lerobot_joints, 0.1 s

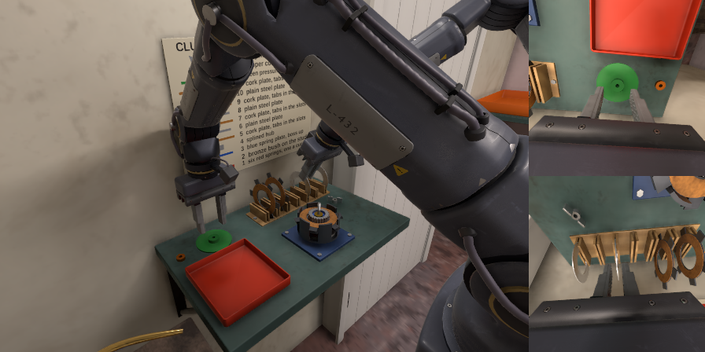R joints -25 54 13 88 110 -40 -106, 556 77 88, 49 7 -87, -15 99 0, 15. L joints 18 42 5 80 -28 56 10, 536 350 50, 0 0 -100, -15 99 -1, 41. Torso joints 470. Base. Camera 19 495 408, 79 -43 -43, -49 -87 -4
{"right_j1.pos": -25.4, "right_j2.pos": 54.4, "right_j3.pos": 13.3, "right_j4.pos": 88.5, "right_j5.pos": 110.2, "right_j6.pos": -40.5, "right_j7.pos": -105.7, "right_grip.pos": 14, "left_j1.pos": 18.2, "left_j2.pos": 41.8, "left_j3.pos": 5.3, "left_j4.pos": 80.3, "left_j5.pos": -27.7, "left_j6.pos": 55.9, "left_j7.pos": 9.5, "left_grip.pos": 37, "t1.pos": 469.9, "forward.pos": 0.0, "left.pos": 0.0, "turn_left.pos": 0.0}

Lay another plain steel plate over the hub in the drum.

{"right_j1.pos": -25.2, "right_j2.pos": 55.4, "right_j3.pos": 13.0, "right_j4.pos": 87.8, "right_j5.pos": 109.7, "right_j6.pos": -40.0, "right_j7.pos": -105.6, "right_grip.pos": 14, "left_j1.pos": 18.2, "left_j2.pos": 41.7, "left_j3.pos": 5.3, "left_j4.pos": 80.3, "left_j5.pos": -27.7, "left_j6.pos": 55.9, "left_j7.pos": 9.5, "left_grip.pos": 37, "t1.pos": 469.9, "forward.pos": -0.2, "left.pos": -0.1, "turn_left.pos": 0.0}
